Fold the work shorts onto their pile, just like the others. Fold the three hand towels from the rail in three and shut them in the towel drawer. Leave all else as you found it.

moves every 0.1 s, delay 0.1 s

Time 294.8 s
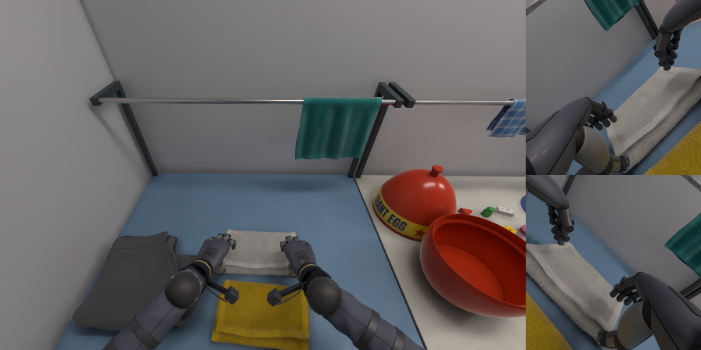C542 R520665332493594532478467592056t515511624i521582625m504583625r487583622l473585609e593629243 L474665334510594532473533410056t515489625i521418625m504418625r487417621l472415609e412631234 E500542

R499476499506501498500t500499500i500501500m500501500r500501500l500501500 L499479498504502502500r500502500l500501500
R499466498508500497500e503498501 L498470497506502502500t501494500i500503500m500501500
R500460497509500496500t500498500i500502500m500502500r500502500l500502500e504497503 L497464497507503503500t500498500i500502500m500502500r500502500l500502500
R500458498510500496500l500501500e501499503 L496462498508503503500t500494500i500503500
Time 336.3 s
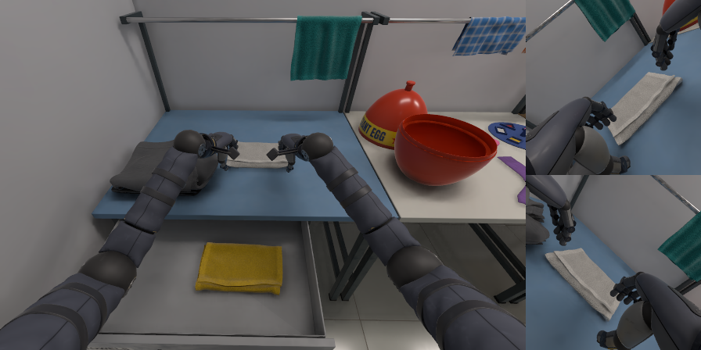C542 R520617395492595530477469592060t515510625i521584626m504584626r488585622l473587609e573606296 L474617396510595529470531410060t515491624i521416625m504416625r488416622l473414610e429607294 E500542

hold
hold
R501508510497500499500 L502508511497500501500e503491508
R501515520494500498500 L503515521494500501500e505480517
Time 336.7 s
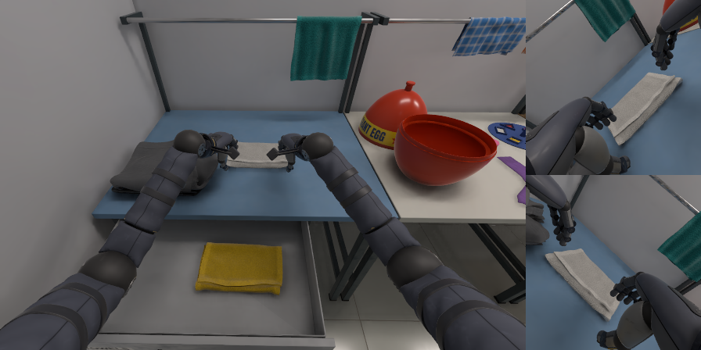C542 R520617395492595530477469592060t515510625i521584626m504584626r488585622l473587609e573606296 L474617397509595529470531410060t515491624i521416625m504416625r488416622l473414610e429607294 E500542

R501517525494500498500 L502517527494499502500e511475520
R502518526494500498500 L501518528494499502500
R502517525494500498500 L503517527494500502500
R501515521494500499500 L503515523495500502500
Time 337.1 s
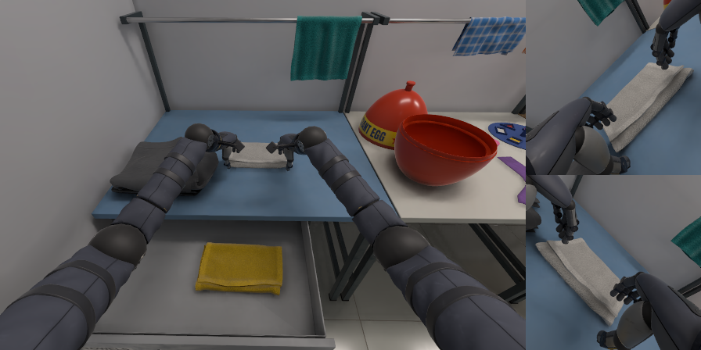C542 R521625406495598520476480595060t515510625i521584626m504584626r488585622l473587609e566598302 L475625408507598519470520407060t515491624i521416625m504416625r488416622l473414610e434597302 E500542

R501509512 L502509514497500501500
hold
hold
R500499499500501499500
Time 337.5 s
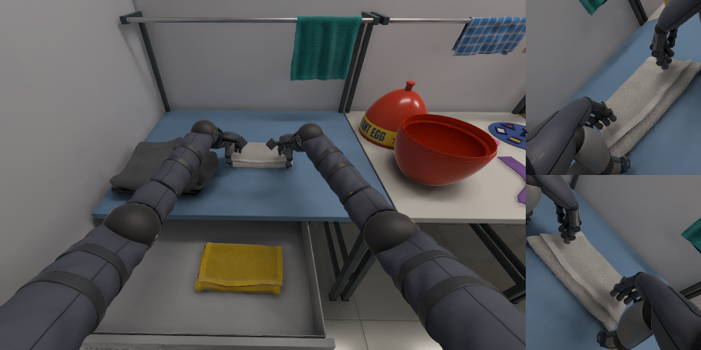C542 R521628410496599516476484596060t515510625i521584626m504584626r488585622l473587609e560592306 L476628413505599515469516406060t515491624i521416625m504416625r488416622l473414610e442588307 E500542

hold
R500500501500500500500
R500500500
R500500500 Lt500499500
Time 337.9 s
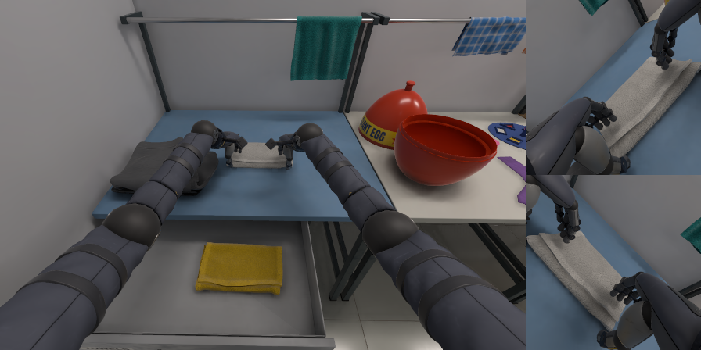C542 R521628410497599516477484596060t515510625i521584626m504584626r488585622l473587609e560592306 L476628413505599515469516406060t515491624i521416625m504416625r488416622l473414610e442589307 E500542

R500505501500498500500 L500504500500499500500
R500509503500497500500t500501500m500499500r500499500l500499500 L500509500500497500500t500498500m500501500
R500511504500496500500t501500500i500499500 L500512500499497500500t500499500i500501500
R500511503500496500500 L501512500499497500500
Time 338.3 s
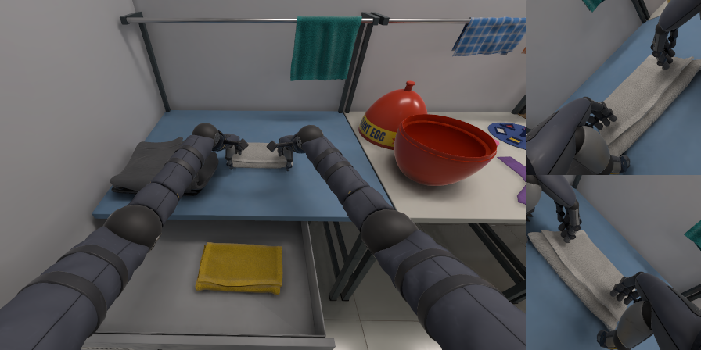C542 R521631411496599515474484595059t515510625i521584626m504584626r488584622l473586609e559591306 L475631413505599515472516405059t515490624i521416625m504416625r488416622l473414610e442589307 E500542

R500511503500496500500 L501511500500497500500
R501510503500497500500 L500510500500497501500
R500506502 L499506500
Rt499503500i500498500m500498500r500498500l500498500 Lr500504500l500503500
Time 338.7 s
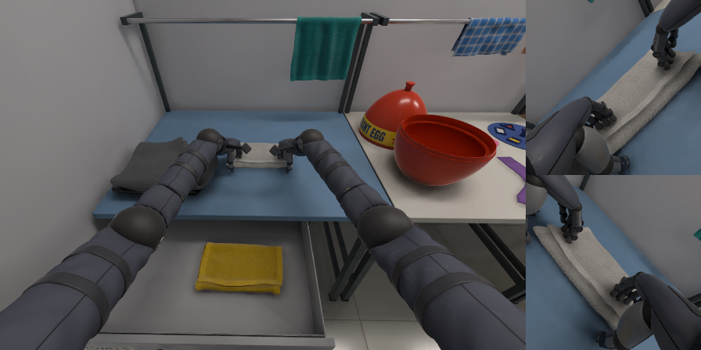C542 R521634413495599515469484594059t516509625i521583626m504583626r488584622l473586609e557590308 L476634414504599515476515404058t515489624i521417625m504417625r488416622l473414610e444590308 E500542

R500506502500500500500t499507500i500497500r500494500l500494500 L500505502501500500500t500494500i500503500m500502500r500507500l500507500
R500506503501499501500t500516498i500492499m500496499 L500505503502500499500t501487499i500507500m500504500
R500506503503500501500t501528495i500487498m500493498r500495500l500496500 L500506503503500499500t502475496i500513499m500507499
R500506503503500501500t502529493i500484497m500490498r500495500l500496500 L500506504503500499500t502473494i500515498m500509498r500504500l500503500
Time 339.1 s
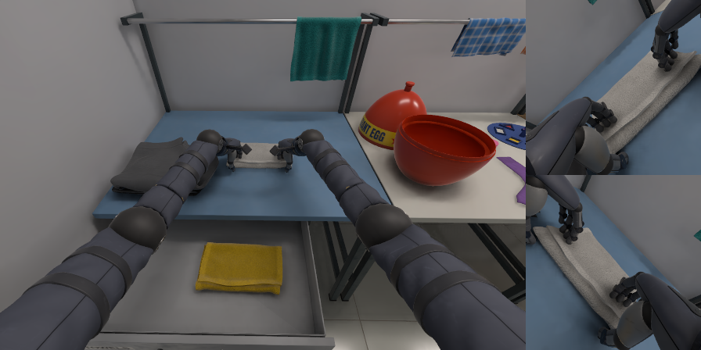C542 R521634413495599516468484593051t515514624i521580626m504581625r488579622l473581610e556589308 L476634414504599517476517404052t515485624i521419625m504418625r488421622l473420610e444590308 E500542

R500504502503500501500t501517496i500488498m500491499r500493500l500493500 L500504503503500499500i500513497m500510498r500506500l500506500
R500502502504500501500t500500501i500494500r500492500l500491500 L499503501503500499500t500496500i500508499m500507500r500508500l500508500
R500502501504500501500t499493504m500495501r500492500l500492500 L499503501504499499500t499505503i500504500m500505501r500508500l500508500
R500503501504500501500t499492503l500494500 L499503502504499499500t499507503i500502501r500506500l500506500
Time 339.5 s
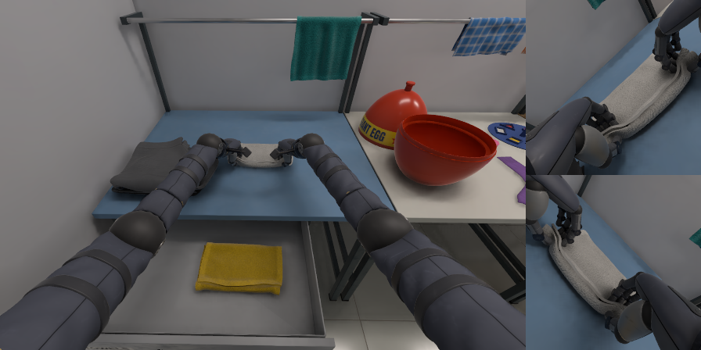C542 R520635414493597522468477592017t517537620i521567624m504571624r488570622l473572610e557591307 L476635415506597522476523406016t517462620i521433624m504429624r488429622l472427610e444592306 E500542

R500504502504500502500t499493502i500501501m500499501r500498500l500498500 L499503502504500499500t499505502m500502501r500505500l500505500
R500503502504501502500t499493502i500504501m500502501r500501500l500501500 L499504502505500499500t500503501m500502500r500504500l500504500
R500504502505501502500t499491502i500503501m500501501r500503500l500503500 L499504503506500499500t500503501r500504499
R500505502506500502500t499495502i500500501m500498501r499500500l500500499 L499505503506500499500t500501501l500502500
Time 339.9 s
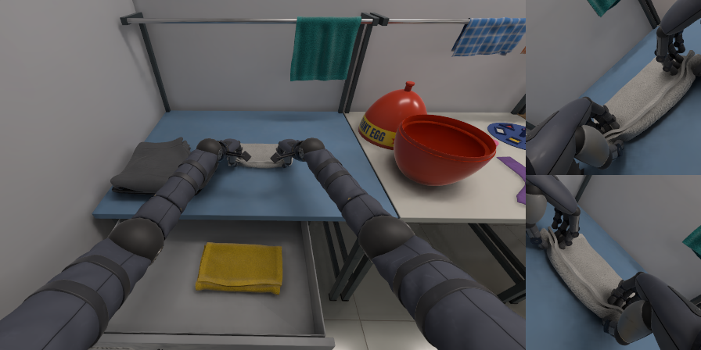C542 R520635416490595529469469590024t516530623i521568625m504570625r488568622l473569610e559594305 L477635417508595530477531408019t516467622i521435624m504433625r488435622l472434610e442595305 E500542

R501507502507500502500t500504500i500497500m500498500r500496500l500497500 L499506502507500498500t500496500i500503500m500502500
R501508503508500502500t501516496i500491498m500496499l500496500 L500506503508500498500t500489497i500507498m500504499
R500509503508500503500t502527490i499484495m500492497r500495500l500496500 L500506503508500498500t502480492i499513496m500507498r500502500l500502500
R499506503507500503500t503526489i499484495m500491497l500497500 L499505503507500498500t502478490i499514496m500509498r500503500l500503500
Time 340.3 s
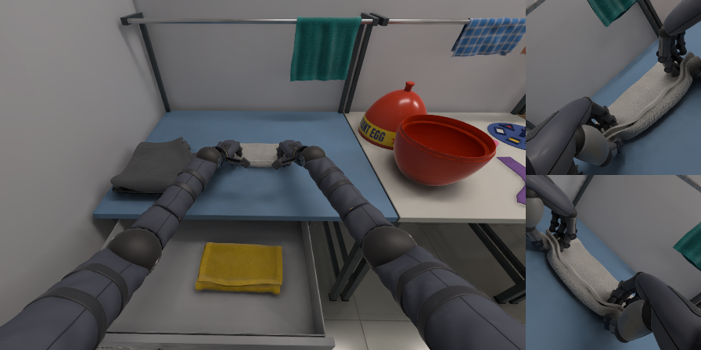C542 R520635417487591540470458586012t516538622i521564624m504567625r488565622l473567609e561599303 L477635418510591541478542412010t516461621i521438624m504435624r488437621l472435610e441600302 E500542

R500502502505500502500t502521490i499486495m500491497r500497500l500497500 L499502502505500499500t502479490i499514495m500508498
R500502501i500485495r500497500l500497500 L500501502i500514495
R500501503t502520490i500484495m500493498l500497500 L500502503t502479490i500516495m500508498r500502500l500502500
R500500503m500492498r500497500 L500501503r500502500
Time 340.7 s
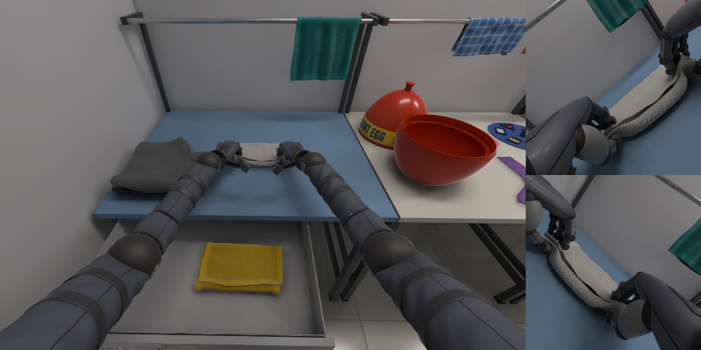C542 R519636417485588545472452583004t517544620i521562624m504563624r487561622l473563609e561601301 L477635419512588546479548415005t517458620i521439624m504438624r488440621l472438610e441602300 E500542

Rt502521489i499483494l500498500 Lt502478489i499517494r500503500l500502500
Rm501492497r500497499l500498500 Lt502478490i499517494m501509497r500503500l501503500
Ri499483494m501492497
R499501501t502522489i499482494 Lt502477489i499518494
Rm500492497r500498500l500499500 L500501501t502476488i498519493m500510496r500503500l500502500
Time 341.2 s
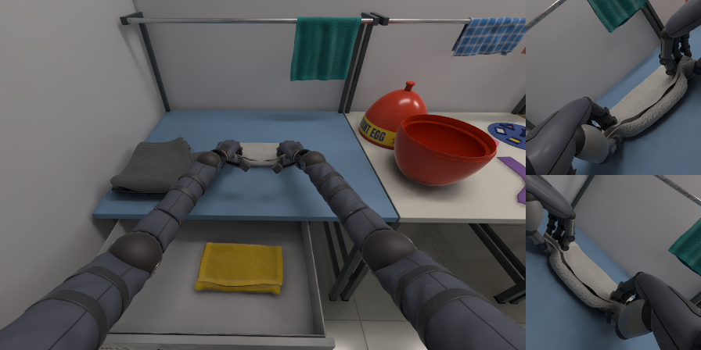C542 R519635418485588545472453583004t517543621i521562625m504562624r487559622l473560609e561600301 L477635419512588546479548415004t517458621i522439625m504439625r488442622l473442610e441601301 E500542

Rt502523489m500492497
Ri500481493m500491497r500498500l500498500 Lt502475487
Rt503524488r500498500 L499502501r500502500
Rr500497500 Li500520492m501510496
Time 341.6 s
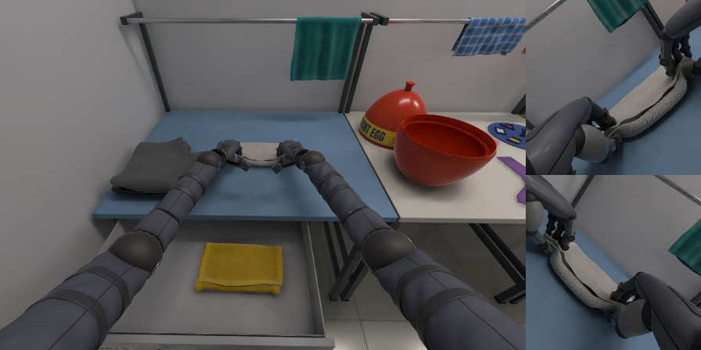C542 R519635418485588545472452583003t517544621i522562625m504561625r487558622l473559609e560600302 L477635419512588546479548415003t516458621i520439625m504440625r487444622l473443610e441601301 E500542

Rm501490496l500499500
Rt502524487
Ll500501500
Ri497480492
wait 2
Rt502525487
R500499500 L499500499
R500495498500501500500 L499495497500501500500
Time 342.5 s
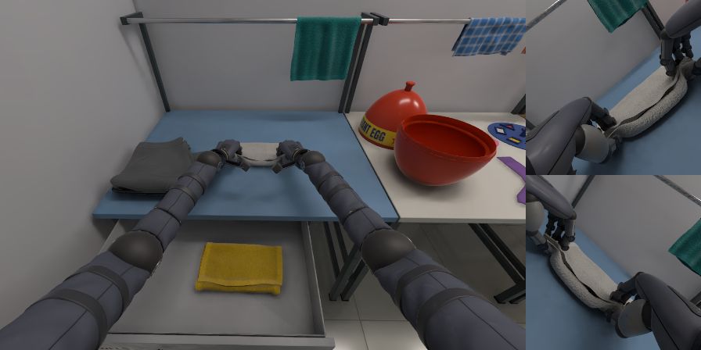C542 R519635418485588545471452583003t517544621i521562625m504560625r487557622l473557609e560600302 L477635419512588546479548415003t516458622i520439625m504440625r487444622l472444610e441601301 E500542

R500490495500502500500 L499490495r500502499
R500484492501503500500l500499500 L500485493501502500500
R500479490501504500500 L500481490501503499500
R500478488501504500500 L499478487501503499500
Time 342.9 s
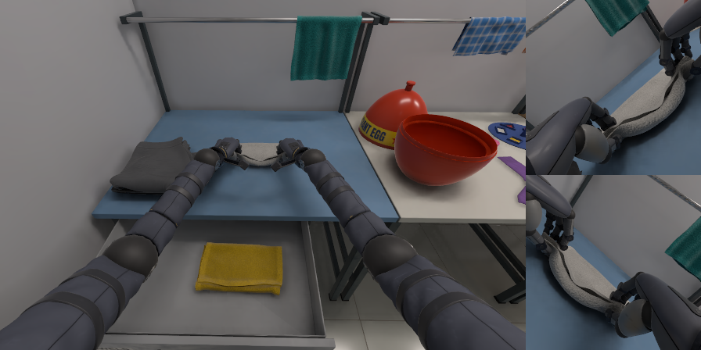C542 R519631416486588546474452584003t517544621i521562625m504561625r487556622l473557609e562603299 L477631417512588546477548415003t517458622i520439625m504441625r487445622l472444610e438603299 E500542

R499477485502503500500 L499476485501503500500
R499477482502503500500 L499477483501502500500
R499477480e512508493 L499476481501502499500
R499476479501501501500r500499499e522501496 L499476479501501499500e483506491
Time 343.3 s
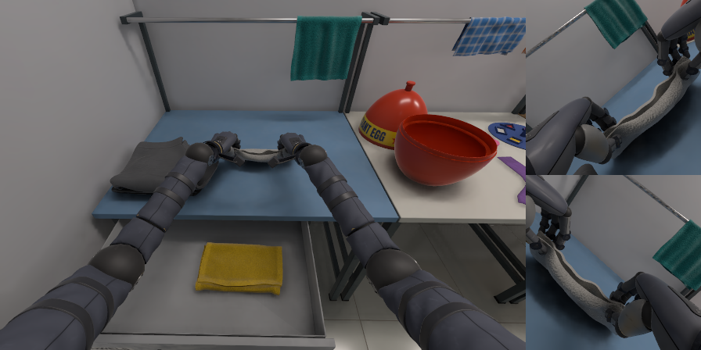C542 R519621409488587548478450584003t517544621i521562625m504561625r487556622l473556609e563609295 L477621411515587547474550417003t517458622i520439625m504441625r487446621l472444610e432606296 E500542

R499477478e526497498 L498477477501500500500
R498478476e520499496 L499478475501500500500
R497480474501500500500 L498480474
R497483473e504510490 L497483474501500500500
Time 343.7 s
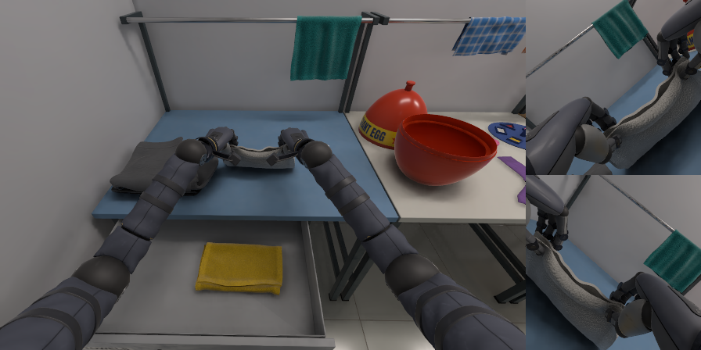C542 R518611399488586550480449584002t517544621i521562625m504561625r487555621l473556609e573609293 L476611401516586549474551418003t517458621i520439625m504441625r487446621l472444610e425609291 E500542

R497488473e502512488 L498488474
R497493473501500500500 L497493473
R497497473 L497497472500500499500
R496499472 L496499472
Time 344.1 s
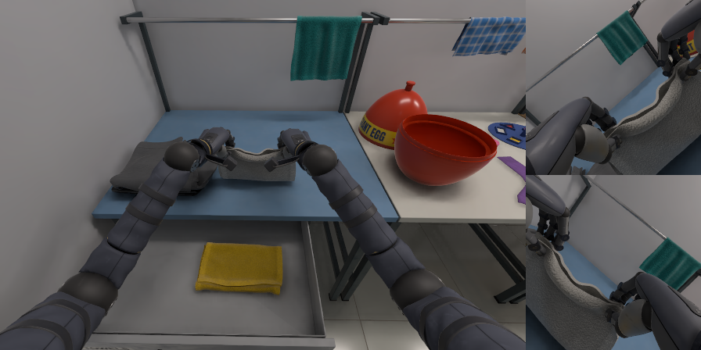C542 R517605389488585551480448583002t517544621i521562625m504561625r487555621l473556609e574614288 L475605390516585550474552419003t517458621i520439625m504441625r487446621l472444610e420613286 E500542

R494500471 L495501471
R493501470 L493501470
R492501469 L493501469
R492501469 L492501469
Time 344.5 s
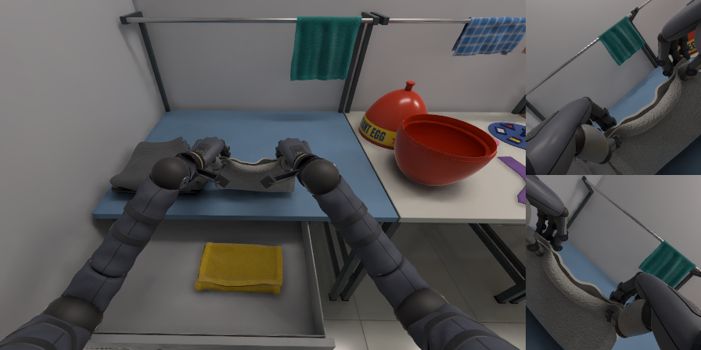C542 R515605376488585551480447583002t517544621i521562625m504561625r487555621l473556609e575619282 L473605377516585550474553419003t517458621i520439625m504441625r487446621l472444610e415617277 E500542

R491502469 L492501470
R491502470 L492501470
R492502472 L493502471
R493503473499500500500e501507489 L493503473
